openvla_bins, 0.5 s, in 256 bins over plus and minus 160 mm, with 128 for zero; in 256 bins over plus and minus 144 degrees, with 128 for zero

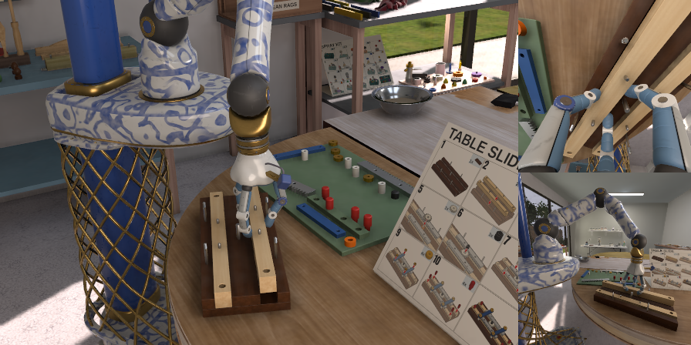R 1 91 1202, 8 90 43, -99 11 -5, 45, tips 0 -14 148, 30 24 147, -30 24 147. Base. Camera 1426, -4 -90 -42

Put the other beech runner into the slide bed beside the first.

129 133 130 128 128 128 54 128 128 128 128 128 128 128 128 128 128 128 128
